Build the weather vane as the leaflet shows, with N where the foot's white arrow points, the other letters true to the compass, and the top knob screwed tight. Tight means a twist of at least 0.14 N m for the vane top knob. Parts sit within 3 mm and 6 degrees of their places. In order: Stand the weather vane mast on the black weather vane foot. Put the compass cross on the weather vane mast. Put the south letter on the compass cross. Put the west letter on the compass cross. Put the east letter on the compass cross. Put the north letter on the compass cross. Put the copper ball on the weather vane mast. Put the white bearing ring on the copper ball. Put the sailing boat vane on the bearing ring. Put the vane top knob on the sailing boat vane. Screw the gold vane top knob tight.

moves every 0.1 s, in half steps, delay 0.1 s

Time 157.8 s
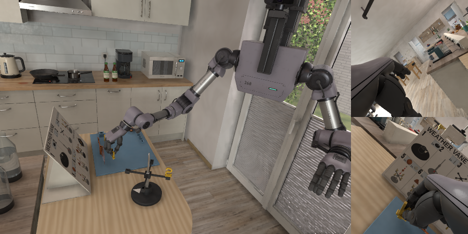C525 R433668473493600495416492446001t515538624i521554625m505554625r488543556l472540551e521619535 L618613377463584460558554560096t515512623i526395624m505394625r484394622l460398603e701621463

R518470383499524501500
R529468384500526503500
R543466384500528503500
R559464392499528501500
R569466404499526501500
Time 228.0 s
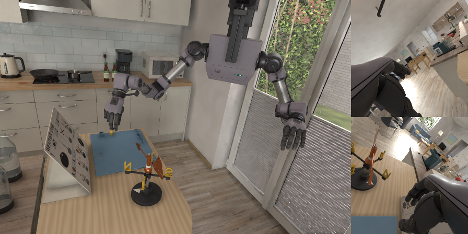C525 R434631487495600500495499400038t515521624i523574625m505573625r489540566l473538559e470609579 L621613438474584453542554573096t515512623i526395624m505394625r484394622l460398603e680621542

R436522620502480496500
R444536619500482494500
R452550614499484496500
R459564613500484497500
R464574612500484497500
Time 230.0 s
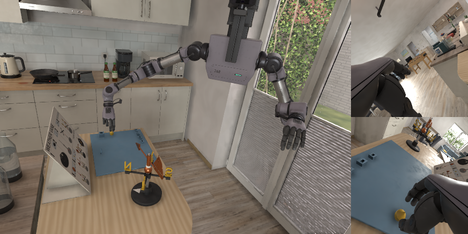C525 R408681561500600500533500406038t515521624i523574625m505573625r489540566l473538559e459590612 L621613438474584452542554573096t515512623i526395624m505394625r484394622l460398603e680621542

R501544499
R500540500
R500526500
hold
hold
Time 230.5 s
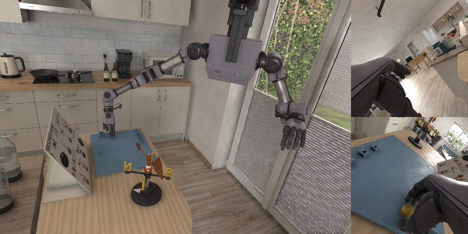C525 R408689560500600500533500406038t515521624i523574625m505573625r489540566l473538559e461597604 L621613438474584452542554573096t515512623i526395624m505394625r484394622l460398603e680621542

Rt500503500i500498500m500498500
Rt500506500i500495500m500495500
R500500500t500506500m500495500
Rt500505500i500495500m500495500
Rt500504500i500495500m500495500
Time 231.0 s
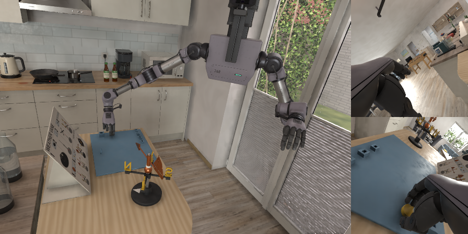C525 R408689560500600500533500406027t515527624i522569625m505568625r489540566l473538559e461597604 L621613438474584452542554573096t515512623i526395624m505394625r484394622l460398603e680621542

Rt500504500i500495500m500495500
Rt500504500i499495500m500495500
Rt500499500i500499500m500497500
Rt500506498i500497499m500497499
Rt501514496i500494498m500495497r500500497l500500498
R500498500t502519494i499492497m500493496
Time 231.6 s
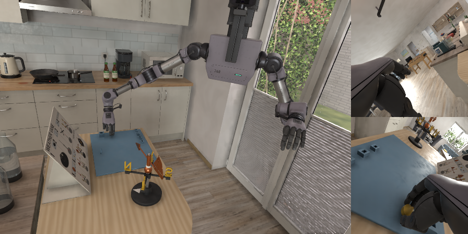C525 R408689560500600500533500406020t515528624i522564625m505564626r489540566l473538559e461597604 L621613438474584452542554573096t515512623i526395624m505394625r484394622l460398603e680621542

R500486500r500500497l500500497
R499472501i499491498m500492497r500500497
R499458501l500500498
R500452500r500500497l500500498
R501458499
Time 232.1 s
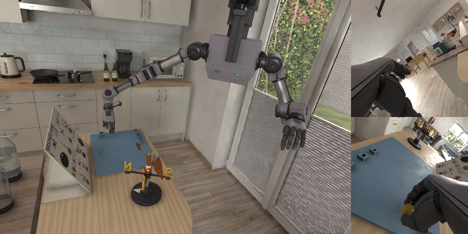C525 R408682561499600500533500406018t515530624i522564626m505564625r489540561l473538556e459590612 L621613438474584452542554573096t515512623i526395624m505394625r484394622l460398603e680621542

R501466499i499491497r500501497l500501498
R501480499
hold
Rr500501498l500501498
hold
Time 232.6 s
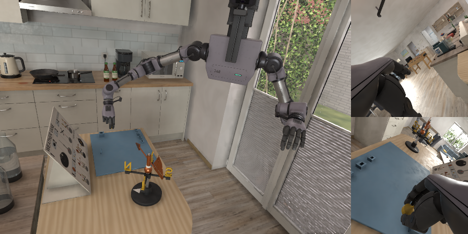C525 R408676560500600500533500406018t515530624i522564625m505564625r488541557l473539553e457585615 L621613438474584452542554573096t515512623i526395624m505394625r484394622l460398603e680621542

R500498497
R504492478499498499500r500502499l500501499
R509482451499494499500
R515474419500490500500
R519466399500488500500
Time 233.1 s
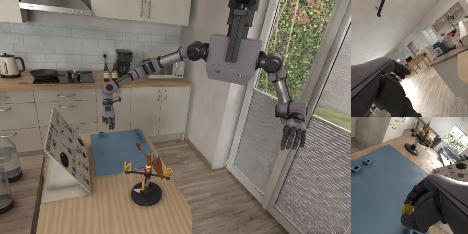C525 R409674553500600500536499407018t515530624i522564625m505564625r488543555l472540551e457586614 L621613438474584452542554573096t515512623i526395624m505394625r484394622l460398603e680621542

R522460385501488499500
R524458381501486499500
R527458378500486500500
R531458380499486499500
R536458383499486499500
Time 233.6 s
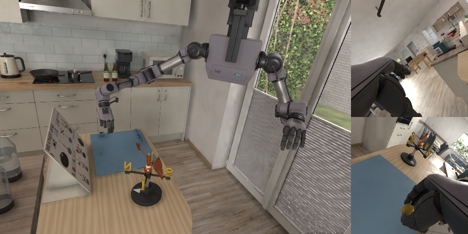C525 R417662520502600500548499412018t515530624i522564625m505564625r488543555l472541551e460598592 L621613438474584452542554573096t515512623i526395624m505394625r484394622l460398603e680621542

R542458386500486500500
R550456389500484500500
R556456392500484500500
R562456392501484499500
R564456395500486497500
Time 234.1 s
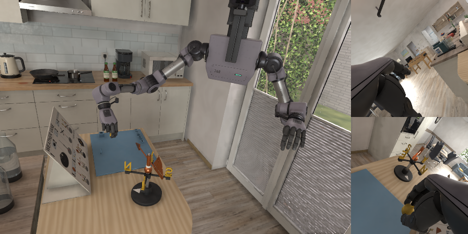C525 R431650490502600500560499420018t515530624i522564625m505564625r488543555l472541551e468602566 L621613438474584452542554573096t515512623i526395624m505394625r484394622l460398603e680621542

R568456400499486499500
R572456401500484500500
R578458407501484499500
R583456410501484499500
R587458418500486500500
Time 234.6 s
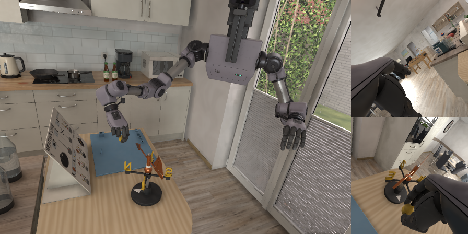C525 R451639465503600501571498429018t515530624i522564625m505564625r488543555l472541551e480598541 L621613438474584452542554573096t515512623i526395624m505394625r484394622l460398603e680621542

R594458419499486499500
R597458422500486497500
R595458424501486499500
R588464430500486500500
R581476437500488500500
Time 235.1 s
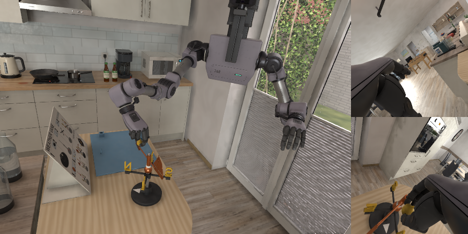C525 R476628445504600502579498439018t515530624i522564625m505564625r488543555l472541551e494590523 L621613438474584452542554573096t515512623i526395624m505394625r484394622l460398603e680621542

R551502461500492500500
R522522483
R504522496
R501508499
hold
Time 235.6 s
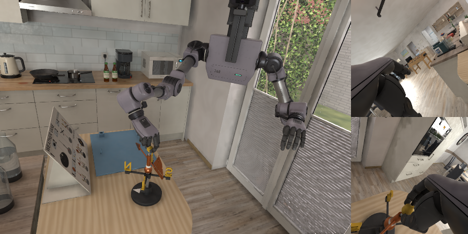C525 R483630439504600502581498442018t515530624i522564625m505564625r488543555l472541551e499586519 L621613438474584452542554573096t515512623i526395624m505394625r484394622l460398603e680621542

hold
R500502500
R499506499501500501500
R499508499504500502500t501516495
R500510500
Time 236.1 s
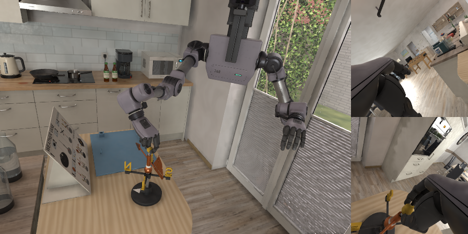C525 R483632439504600503581499442018t515530624i522564625m505564625r488543555l472541551e499585518 L621613438474584452542554573096t515512623i526395624m505394625r484394622l460398603e680621542

R500510500
R500514500
R500512500
R500500500
hold
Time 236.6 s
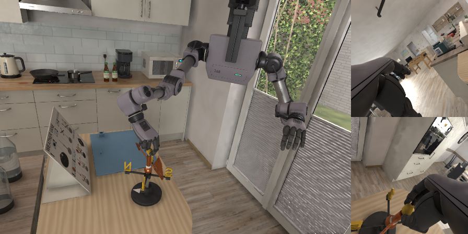C525 R483633439503600503581499442018t515530624i522564625m505564625r488543555l472541551e499584518 L621613438474584452542554573096t515512623i526395624m505394625r484394622l460398603e680621542

hold
hold
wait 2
R500500500499516501500
R500500500499536501500
R501500501500564503500
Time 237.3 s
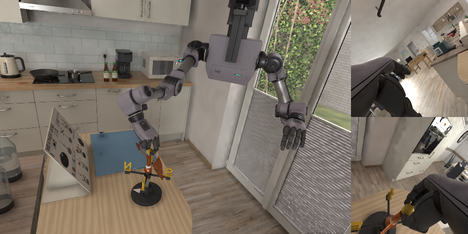C525 R482633439503600503577499436018t514530624i522564625m505564625r488543555l472541551e500591521 L621613438474584452542554573096t515512623i526395624m505394625r484394622l460398603e680621542

R500500500498590504500
R501502501498604504500
R501502501498610504500
R501500499500612503500t503516495
R501502499501610504500
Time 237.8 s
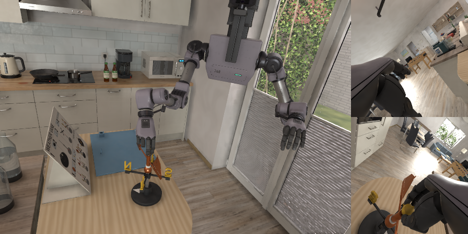C525 R482633439502600500501500400018t514530624i522564625m505564625r488543555l472541551e517610531 L621613438474584452542554573096t515512623i526395624m505394625r484394622l460398603e680621542

R501502499501610504500
R501502499503610503500
R501500499501612501500
R501500499501612501500
R501502499503610503500
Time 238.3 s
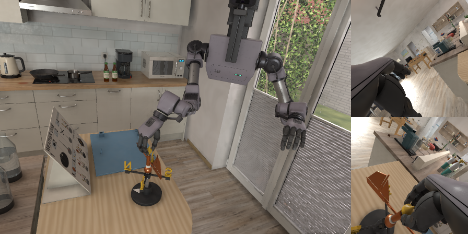C525 R482633439501600499416501446018t515530624i522564625m505564625r488543555l472541551e531605525 L621613438474584452542554573096t515512623i526395624m505394625r484394622l460398603e680621542

R501502499503606503500t502513497i499493498m500494498
R500500500501584501500t501505499i500497499m500498499
R500500503503554500500t500499500i500501500m500501500
R500500503503528500500
Ri500501500m500501500
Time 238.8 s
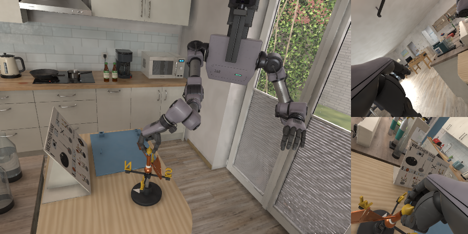C525 R482633439500600500401500514020t514529624i522564625m505564625r488543555l472541551e529590514 L621613438474584452542554573096t515512623i526395624m505394625r484394622l460398603e680621542

R500500500500502500500t501500500i500501500m500501500
Rt500498500i500503500m500503500
Rt500496500i500504500m500504500
Rm500503500
R500500500500490500500r500499502l500499502
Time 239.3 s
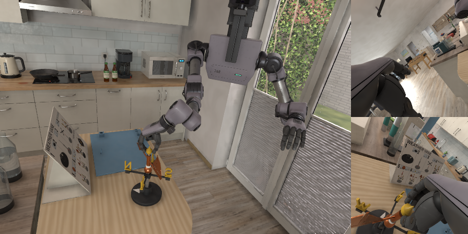C525 R482633439500600500402500519028t514525624i522568625m505568625r488543555l472541551e528588513 L621613438474584452542554573096t515512623i526395624m505394625r484394622l460398603e680621542

R500500500500474500500r500498505l500499504
R501502501500446500500r500497506l500499504
R500502500500416500500m500501500r500498507l500499504
R501502501500396500500r500499505l500499504
R499500501500388500500r500500504l500499504
